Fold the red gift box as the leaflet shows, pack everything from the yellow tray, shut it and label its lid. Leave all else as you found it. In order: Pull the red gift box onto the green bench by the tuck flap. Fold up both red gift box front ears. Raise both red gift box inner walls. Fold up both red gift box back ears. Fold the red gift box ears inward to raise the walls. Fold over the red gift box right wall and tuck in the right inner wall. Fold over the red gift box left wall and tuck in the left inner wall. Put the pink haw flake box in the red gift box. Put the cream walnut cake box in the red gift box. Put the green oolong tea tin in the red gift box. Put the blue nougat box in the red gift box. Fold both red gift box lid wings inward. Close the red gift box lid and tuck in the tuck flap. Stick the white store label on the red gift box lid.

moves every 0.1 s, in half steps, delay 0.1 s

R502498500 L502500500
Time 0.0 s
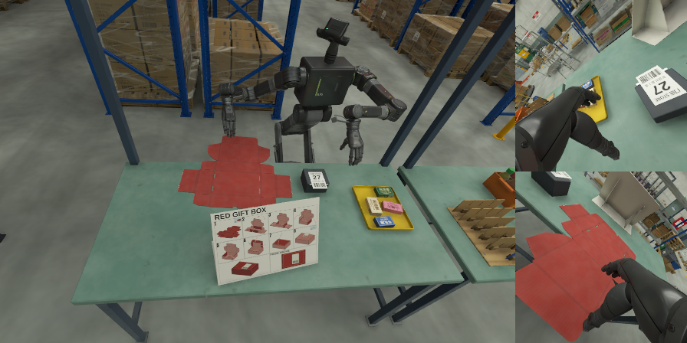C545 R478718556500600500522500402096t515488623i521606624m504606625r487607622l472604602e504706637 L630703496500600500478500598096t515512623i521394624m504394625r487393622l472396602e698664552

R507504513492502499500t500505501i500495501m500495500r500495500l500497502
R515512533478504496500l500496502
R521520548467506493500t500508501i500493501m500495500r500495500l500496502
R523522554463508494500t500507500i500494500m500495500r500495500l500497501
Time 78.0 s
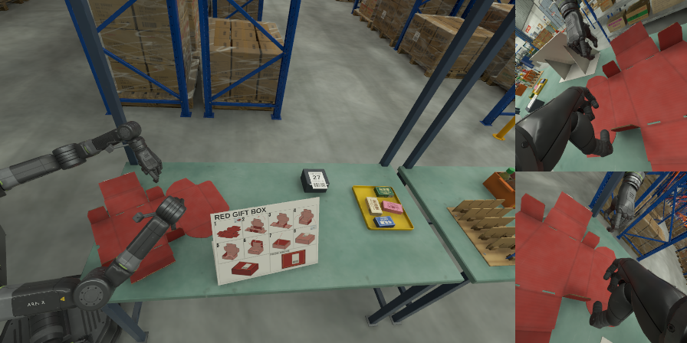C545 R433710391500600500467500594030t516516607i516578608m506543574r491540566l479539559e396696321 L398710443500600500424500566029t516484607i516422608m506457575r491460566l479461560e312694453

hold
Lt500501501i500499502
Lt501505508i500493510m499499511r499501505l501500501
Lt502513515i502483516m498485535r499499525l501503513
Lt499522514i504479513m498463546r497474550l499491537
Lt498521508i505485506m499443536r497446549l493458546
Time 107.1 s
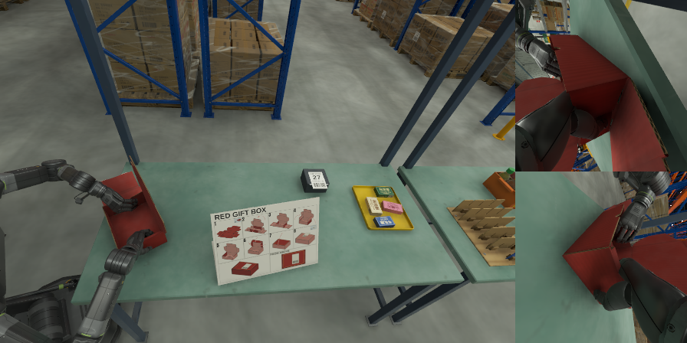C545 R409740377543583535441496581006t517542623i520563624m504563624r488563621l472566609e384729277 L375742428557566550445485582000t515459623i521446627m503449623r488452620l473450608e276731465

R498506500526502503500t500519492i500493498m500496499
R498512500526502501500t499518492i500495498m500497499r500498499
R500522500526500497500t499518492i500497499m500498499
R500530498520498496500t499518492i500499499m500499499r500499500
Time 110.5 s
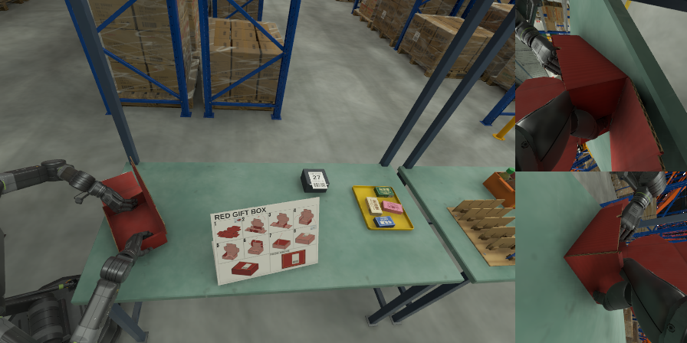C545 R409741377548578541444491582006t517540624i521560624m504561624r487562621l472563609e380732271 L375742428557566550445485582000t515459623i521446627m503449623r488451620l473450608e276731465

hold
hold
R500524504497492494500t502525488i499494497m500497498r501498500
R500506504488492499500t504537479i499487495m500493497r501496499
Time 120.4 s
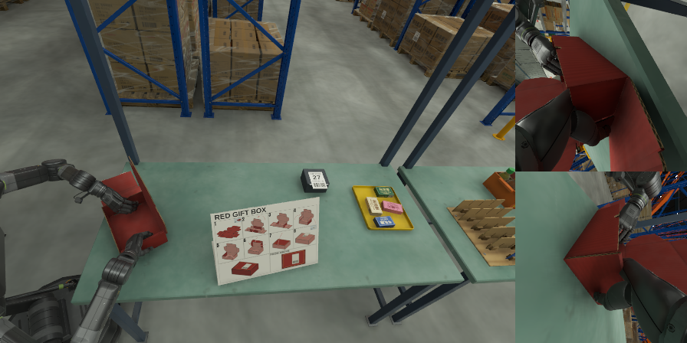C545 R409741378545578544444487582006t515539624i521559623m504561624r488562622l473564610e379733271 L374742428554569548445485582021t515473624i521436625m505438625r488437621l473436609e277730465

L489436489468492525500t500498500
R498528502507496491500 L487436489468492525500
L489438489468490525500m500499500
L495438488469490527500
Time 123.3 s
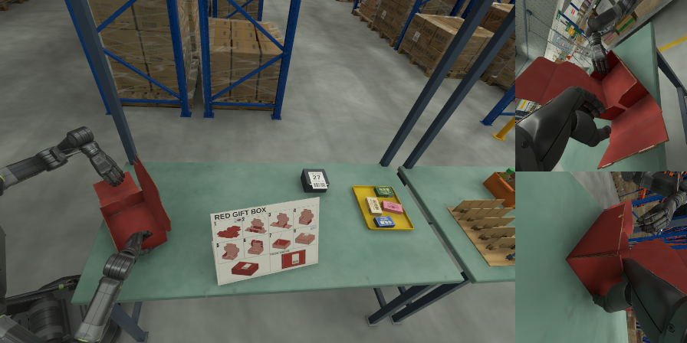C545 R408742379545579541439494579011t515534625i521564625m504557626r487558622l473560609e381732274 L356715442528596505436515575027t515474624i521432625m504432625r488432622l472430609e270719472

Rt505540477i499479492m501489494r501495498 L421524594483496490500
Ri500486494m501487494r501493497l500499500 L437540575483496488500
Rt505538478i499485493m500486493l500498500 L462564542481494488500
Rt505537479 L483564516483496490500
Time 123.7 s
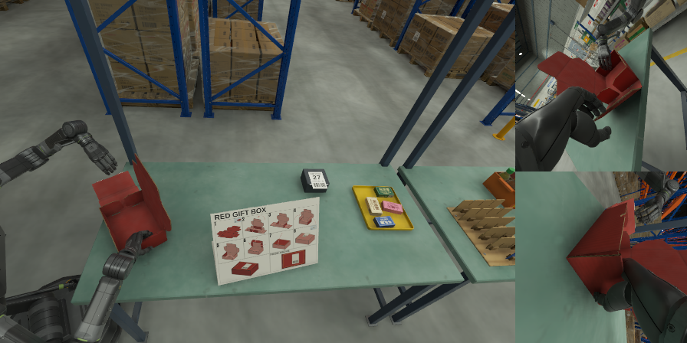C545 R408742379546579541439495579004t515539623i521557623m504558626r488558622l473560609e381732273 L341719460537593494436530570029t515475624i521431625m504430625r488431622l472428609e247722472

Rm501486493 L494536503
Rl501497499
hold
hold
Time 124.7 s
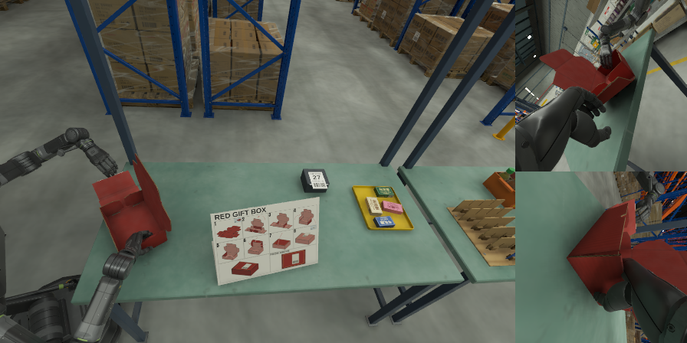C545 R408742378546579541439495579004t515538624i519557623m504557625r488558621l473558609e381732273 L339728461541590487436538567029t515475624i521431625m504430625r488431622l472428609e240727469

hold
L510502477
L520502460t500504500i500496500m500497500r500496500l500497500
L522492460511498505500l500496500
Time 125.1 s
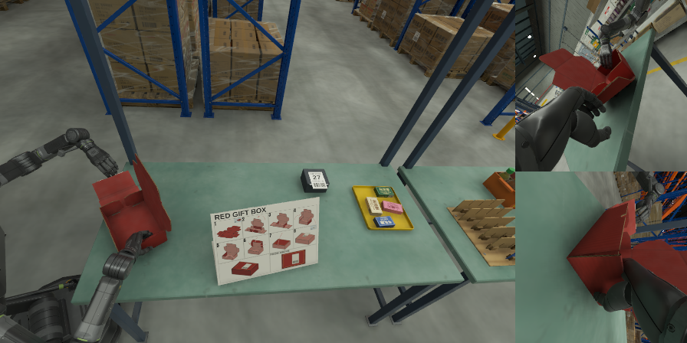C545 R408742378546579540439495579004t515538624i519557623m504557625r488558621l473558609e381732273 L340728460541590487436538567029t515475624i521431625m504430625r488431622l472428609e241728469

L515478472523496510500m500497500l500497500
L512470477529496511500t500505500i500495500m500493500r500495500l500495500
L512470477527496509500t500503500i500497500m501495500r500497500l500497500
Rt504537479i501486494l500498500 L517470468520498502500t500508500i500493500m501490500r500493500l500493500
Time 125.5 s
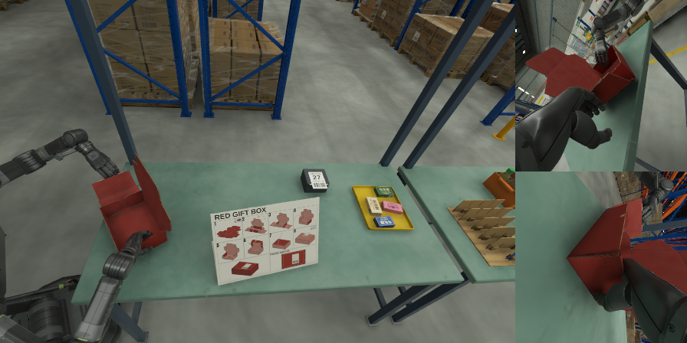C545 R408742378546579540439495579004t515538624i519557623m504557625r488558621l473558609e381731274 L344725454536593500433526570038t515480624i521426625m504426625r488426622l472424609e247725471

L524466459512500497500i500494500m501491500r500494500l500494500
L530464457507500493500m500492500
L534466452507500491500
Rl501497499 L544474435511502489500t500505501i500495500m500493500r500495500l500495500
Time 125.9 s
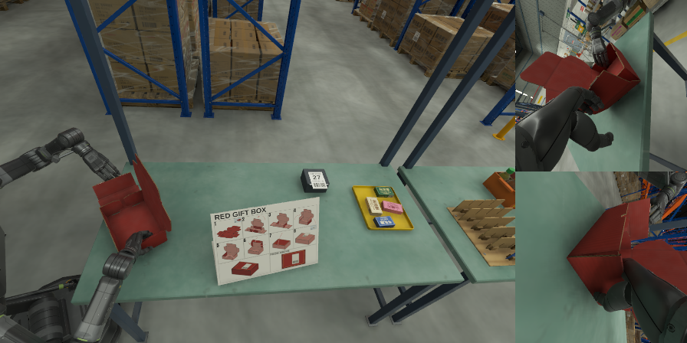C545 R408742378546579541439495579004t515538624i521557623m504557625r488558621l472558609e381732273 L349719447536593510432519571054t515487624i521419625m504415625r488419622l472416609e255722472

L556484418513502485500t500503501i500497500m500496500r500497500l500497500
L561506410512502483500t500508500i500493500m500492499r500493499l501497500
L558528414513502485500i500494500m500493499r500494499l501497499
L549546429509502491500i500494500m500496500
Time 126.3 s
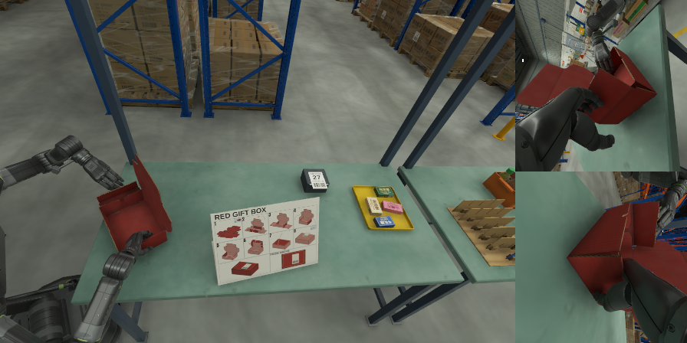C545 R408742378546579541439495579004t515538624i521557623m504557625r488558621l473558609e381732273 L360716433545588517435519573064t515492625i521415625m504410625r488414622l472412609e269723470

L541556444506504497500t500499500i500496500m500505501r500501500
R498504500 L529558467509508505500t500498500i501497500m500507501l499498500
L517552486513508509500t500496500i501502500m500502500r500503500l499499500
L508538499513506507500i501503500m500505500r500503500l499501500
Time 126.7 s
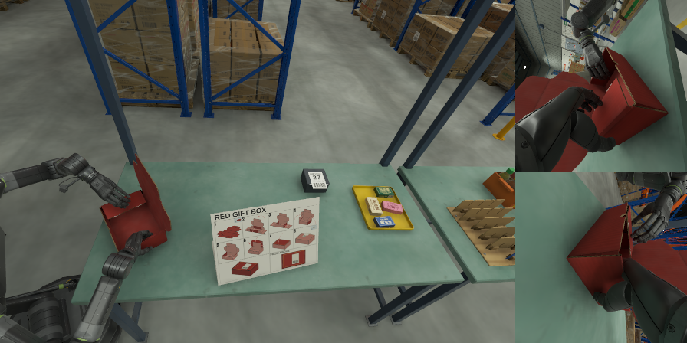C545 R408742378547579540439496579004t515538624i521556623m504557625r488558621l473558609e381732274 L369726421547586521437516576069t515494624i520412625m504410625r488411621l473412610e278729465

L504526502511502505500t500494500i500503500m500502500r500505500l500504500
L502518502506500503500t500489500i500505500m500503500
L502514502506500501500t500493500i500503500
L500516504506500501500t501493500i500505500m500503500r500504500l500503500
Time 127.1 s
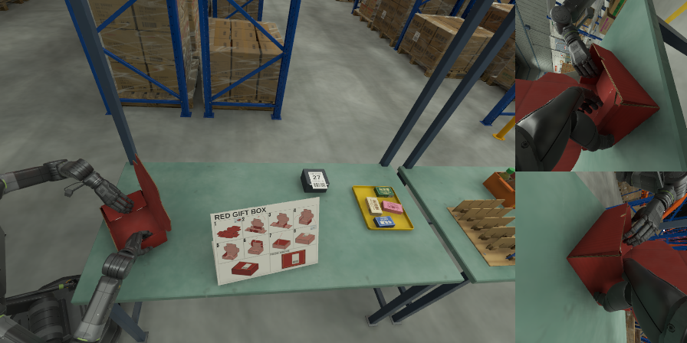C545 R408742378547579540440496580004t515538624i521556623m504557625r488558621l473558609e381731274 L371733421544586526439508579060t515489624i521415625m504413625r488416621l473415609e279730464

L500520504506500503500t501493500i500505500m500504500r500504500l500504500
L499518506506500503500t501491499i500506500m500504500r500504500
L499514506506500501500t501490499i500506500m500504500r500503500l500503500
L499512506506500501500t501489499i500506500m500504500r500504500l500503500
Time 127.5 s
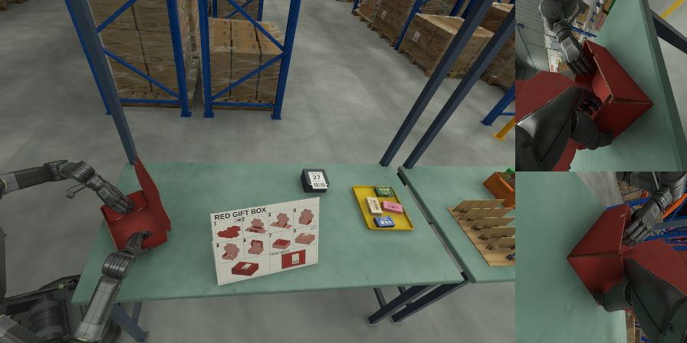C545 R408742378547579540440496580004t515538624i521556623m504557625r488558621l473558609e381731274 L371736422543585530439503579051t515484624i521419625m504417625r488420621l473419609e279730464

L499512506t501489498i500507499m500505499r500504500l500504500
L499510508504500500500t502487498i500507499m500505499r500504500l500504500
L499510508t502487498i500507499m500505499r500504500l500504500
L501508506502500498500t502487498i500507500m500504500l500503500
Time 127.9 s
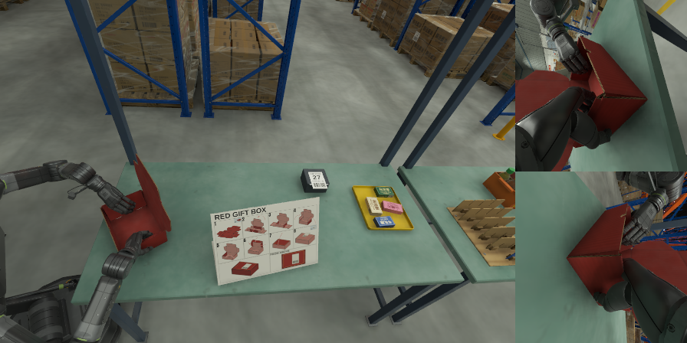C545 R408742378547579540440496580004t515538624i521556623m504557625r488558621l473558609e381731274 L371738424542584533439500579039t515478623i521425625m504423625r488425621l473423609e278730464

L501506506t502487498i500507499m500504500r500503500l500503500
L499504506502500498500t502486497i500507499m500504500r500503500l500503500
L499504506t502485497i499508499m500505500r500504500l500504500
L498502504500500498500t502486496i499509498m500505499r500504500l500504500
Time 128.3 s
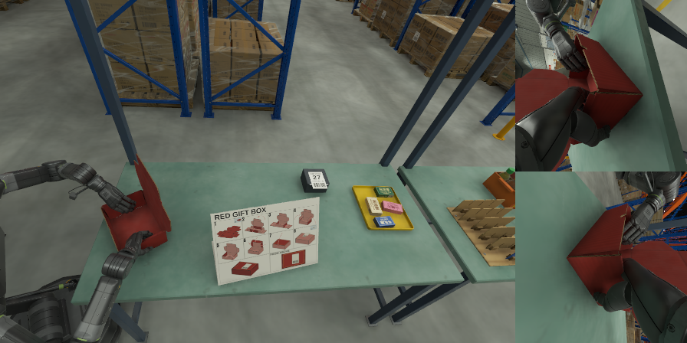C545 R408742378547579539440496580004t515538624i521556623m504557625r488557621l473558609e381731274 L371740426543584534438500579027t515471623i521431624m504428624r488429621l473427609e277731464

L496500504t502486496i499511498m500504499r500503500
L496500504t503485495i500512497m500504499r500503500l500503500
Rt503537479i500487495r500495498l502497499 L496498504t503484496i500513497m500504500
L498498504t503484495i500514496m500504499r500502500l500502500
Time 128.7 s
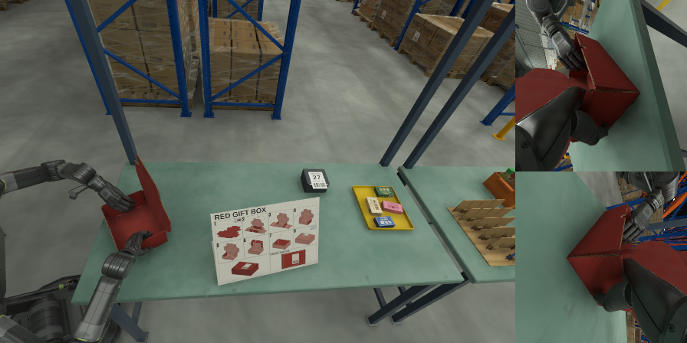C545 R408742378547579539440496580004t515538624i521556623m504556625r488557621l473558609e381731274 L370740427544583534439500579020t514467622i521432625m504433624r488433621l472431609e275731465

Lt503484495i499515496m500505499r500502500l500502500
Lt503483494i499517495m500507498r500502500l500502500
Ri498488495l501498499 Lt504482493i499517495l500502500
Lt504480493i499517495m500506498r500502500l500502500
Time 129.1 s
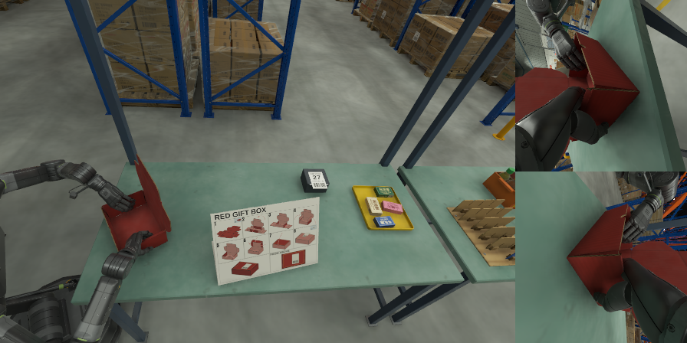C545 R408742378547579539440496580004t515538624i522556624m504556625r487557621l474558609e381731274 L370740427544583534439500579016t514465622i521434625m504434624r488436621l472434609e275731465

Lt504479492i499517495m500506498
Lt505478491i499518494m500507497r500503500
Ri500487494l501499500 Lt505477490i499519493m500508497r500505498l500501500
Lt505476490i499519493m500508497
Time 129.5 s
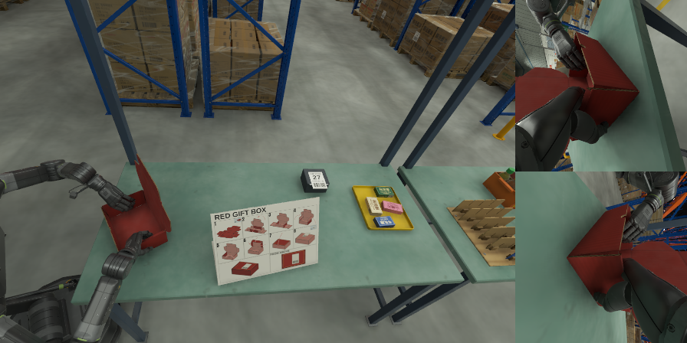C545 R408742378547579539440496580004t515538624i521556624m504556625r487557621l474558608e381731274 L370740427544583534438500579013t514464622i521435625m504436624r488437622l472436609e275731465

Lt505475489i499519493m500508497r500505498l500501500
Lt506474488i499519493r500504499
Ri498488495r501494498l500498499 Lt506472487i499520492m500508497l500501500
hold
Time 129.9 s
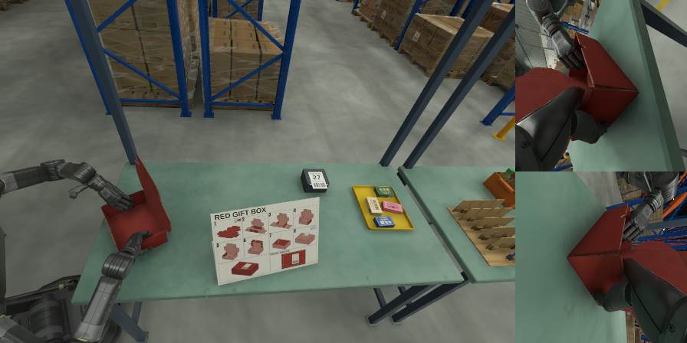C545 R408742378547579540440496580003t515538624i522556623m504556625r487557621l474558609e381731274 L370740427544583534439500579011t514463622i521437625m504437624r487438621l472437609e275731465

Lt506471487i499521492m501509497r501504499
Lt506470486r501505498
L500496500498500500500
L502494500496504502500t507470484i499520491m500509496r500505498
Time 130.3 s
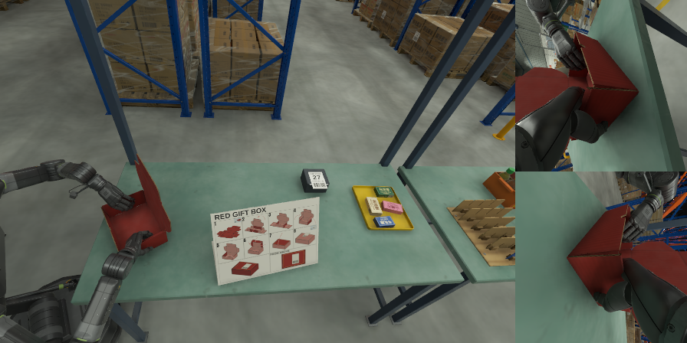C545 R408742378547579539440496580004t515538624i521556623m504556625r487557621l473558608e381731274 L370740428543583534438500579009t514462622i521438625m505438624r488439621l472438609e275731465

L504494500496504504500
hold
hold
hold
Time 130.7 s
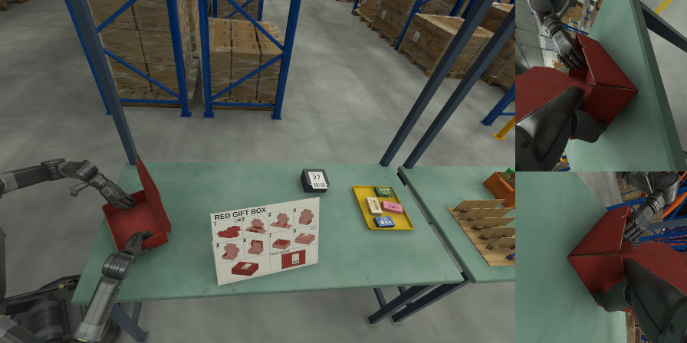C545 R408742378547579540440496580004t515538624i521556623m504556625r487557621l473557608e381731273 L370740428542585532440499580006t514460621i518440624m504439624r487439621l472438609e276730465

L500498498495500494500
L498500498495500490500
L498504498494500484500
L498506498496500482500t508473486m500509495r501505498
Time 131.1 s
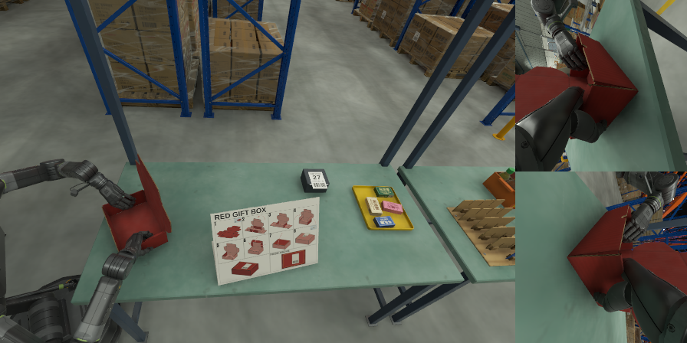C545 R408742378547579540440496580004t515538624i521556623m504556625r487557621l473557608e381731273 L370740428544584531440502580005t514460621i518440624m504439624r487439621l472438609e274731465

L498504498497500486500
hold
Lr500506498l500503499
hold
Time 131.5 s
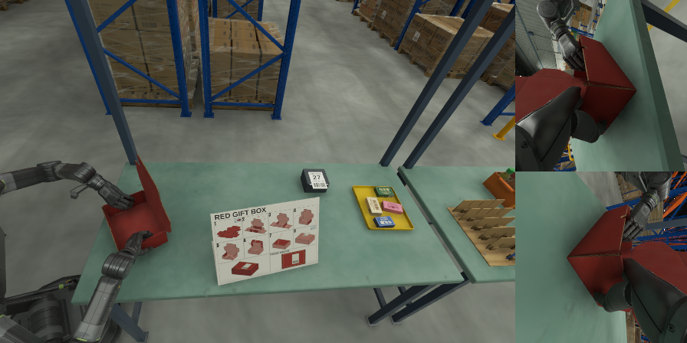C545 R408742378547579539440496580004t515537624i521556623m504556625r487557621l473557608e381731273 L370741428550581529440508580005t514460621i518441624m504439623r488439621l472437609e270733465

hold
L502496496499500506500t504486495i501509497m500504498r500503499l500501500
L504496496495500515500t500499500i500500501m500500501r501500500l500499500
L506500497492500525500t500501500i500499500m500499500r500499500l500498500
L506504499491502531500t500498499i500501499m500501499r501500500l500499500
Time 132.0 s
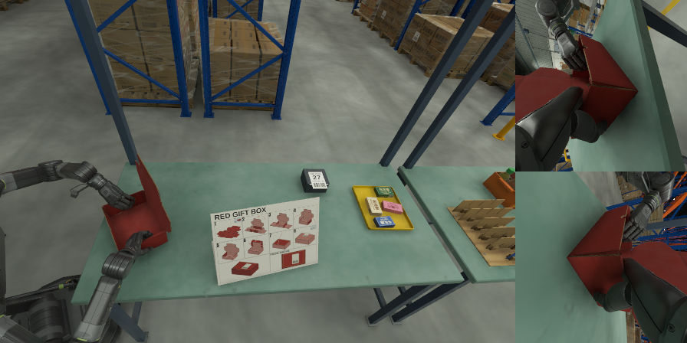C545 R408742378548579539440496580004t515537624i521556623m504556625r487557621l473557608e381731274 L370740428546584529440506580008t514462622i519440624m504439624r488439621l472438609e272732465

L504508500489502529500i500502499m500501499
L502508500486500523500t502504502i503497501m500497502r500501500
L500506500489500515500t503498501i502499501m500498502r499502500l500501500
Lt503490497i502503499m500501500
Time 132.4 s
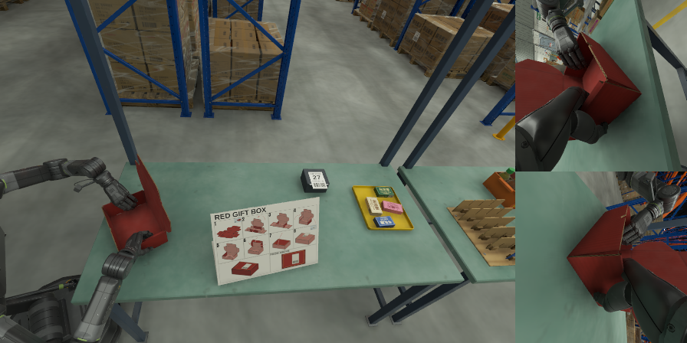C545 R408742378547579539440496580004t515538624i521556623m504556625r487557621l473558608e381731274 L370742428529593521440500580013t513465623i519438624m504438624r488439621l472437609e280728465

Lt502485495i500507498m500503499r500501500
Lt501484494i500508497m500504498r500502499
Lt503473488i499513495m501506497r501504499
Ri499488494r501493497l500499500 Lt505465481i499517493m501508496r501505498
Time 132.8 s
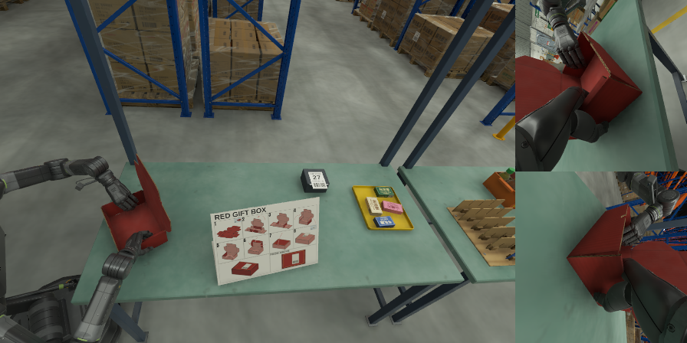C545 R408742378547579540440496580004t515538624i521556623m504556625r487557621l473558608e381731273 L370742428526595519440500580010t515463623i521439624m504439624r488439621l472438609e281728464

Lr501505498
L501496494i500516494m500507498l500502500
Lt505468482
hold
Li499516493
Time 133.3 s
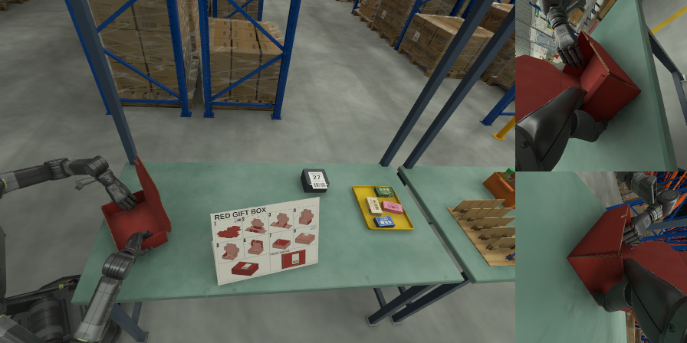C545 R408742378547579540440496580004t515538624i520556623m504556625r487557621l473558608e381731273 L370742428526595520440500580003t514460622i521442624m504441624r488441621l472440609e280728465

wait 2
L500498496505500485500
L498500496509500473500
L495500494511498465500
L495502494508498463500r500505498l501502500
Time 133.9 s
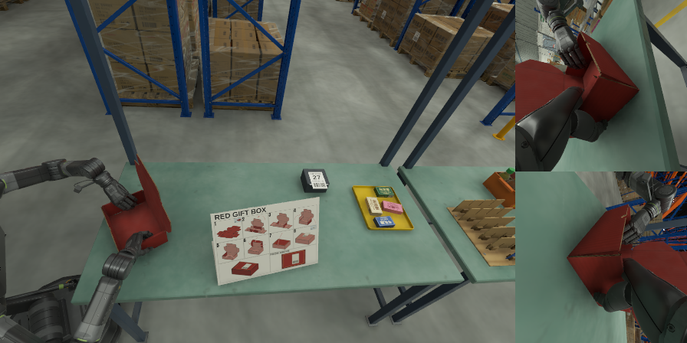C545 R408742378547579540440496580004t515538624i520556623m504556625r487557621l473558608e381731273 L370743428536590524440503580003t514460622i521442624m504441624r488441621l472440609e277730465

L496506496506498463500
L496512496507498465500
L496520496509500471500t504465480r500503499
L494526497510502477500
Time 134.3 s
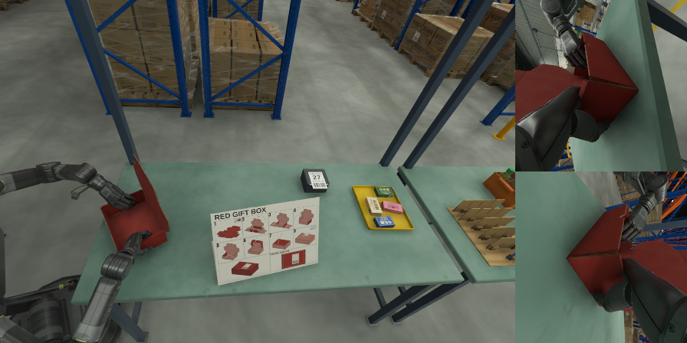C545 R408741378548578541440496580004t514538624i520556623m504556625r487557621l473558608e381731273 L371741428551581528438512578004t517463623i521445623m504443624r488441621l473439610e269734464

L496528498508504481500l500502499
L496528498r500504499
hold
hold
L496534498510506479500t502470485i499509496m500504498
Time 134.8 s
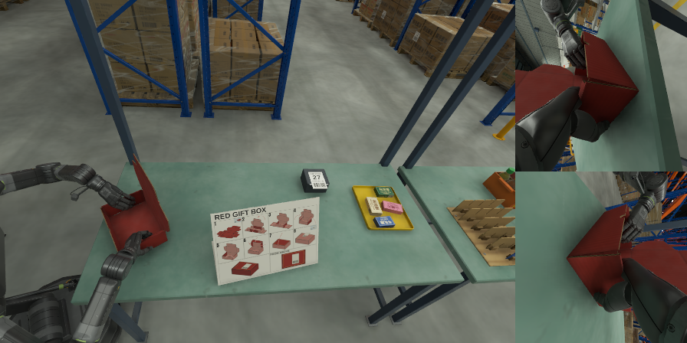C545 R408741378548578541440496580004t514538624i520556623m504556625r487557621l473558609e381732273 L370741428551581529438512577004t517463623i521445623m504443624r488441621l473439609e268735464

L498538500512506477500t501474488i499507497m500502498r500503499
Lt501477490i499505498m500501499l500502500
L496538500t500480491i500504498l500501500
Lt500481493i500503499m500501500
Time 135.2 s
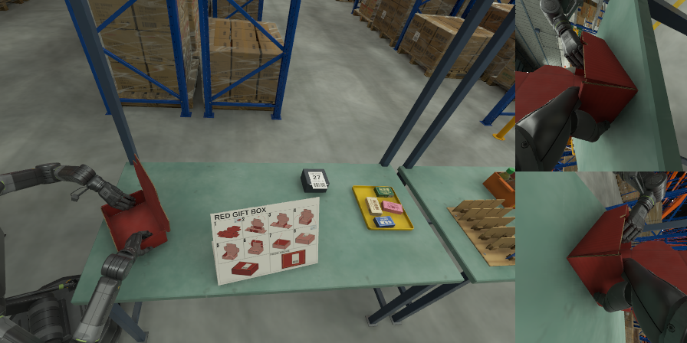C545 R408741378548578540440496580004t514538624i520556623m504556625r487557621l473558609e381732273 L371742428552580530438512577005t518464623i520445623m504442623r487441621l473439609e268736464

Lt500482493i500502499m500499500l500502500
Lt500483494r501502499
Lt499484494i500501499
Ll499501499
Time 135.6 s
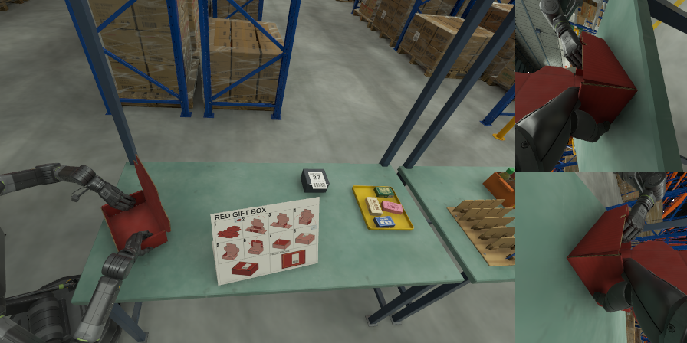C545 R408742378547579540440496580004t515538624i520556623m504556625r487557621l473558609e381732274 L371742428553579530438513577007t518465624i520445623m504441623r487441621l473439610e268736464

Li500501500
Lr500501500
Lt499485495
L496530500507504485500
